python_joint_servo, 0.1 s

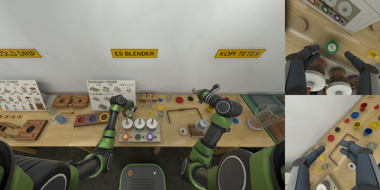R joints 29 3 139 43 -86 109, 524 -367 364, 63 -25 -73, -60 -76 -25, 38, tips 0 -28 146, 12 27 147, -12 27 147. L joints -6 9 94 34 -81 123, 548 107 91, 0 0 -100, 43 -90 0, 63, tips 0 40 145, 12 -40 147, -12 -40 147. Torso joints 676. Base. Head 0 52. Camera 109 -1 896, 62 0 -78, 0 -100 0
right.servo_j([0.504, 0.045, 2.432, 0.747, -1.507, 1.905])
right.gripper.move(0.038)
right.move_thumb(0.000, -0.028, 0.146)
right.move_index(0.012, 0.027, 0.147)
right.move_middle(-0.012, 0.027, 0.147)
left.servo_j([-0.113, 0.161, 1.638, 0.588, -1.415, 2.148])
left.gripper.move(0.063)
left.move_thumb(0.000, 0.040, 0.145)
left.move_index(0.012, -0.040, 0.147)
left.move_middle(-0.012, -0.040, 0.147)
torso.move(0.676)
base.move(0.000, 0.000, 0.000)
head.move(-0.001, 0.901)

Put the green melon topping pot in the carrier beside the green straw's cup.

left.servo_j([-0.114, 0.157, 1.566, 0.595, -1.353, 2.107])
left.gripper.move(0.055)
left.move_thumb(0.000, 0.035, 0.145)
left.move_index(0.012, -0.035, 0.147)
left.move_middle(-0.012, -0.035, 0.147)
